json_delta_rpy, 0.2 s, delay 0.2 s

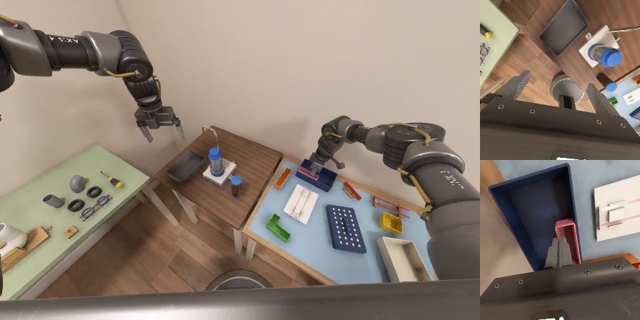R 608 -397 49, -1 1 -100, -78 63 1, 1. L 601 261 310, 0 0 -100, 0 -100 0, 110. Base. Camera 128 -3 713, 66 -2 -75, -4 -100 0

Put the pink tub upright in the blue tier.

{"right": {"position": {"x": 0.0, "y": 0.2, "z": -1.1}, "grip": 0.00}}
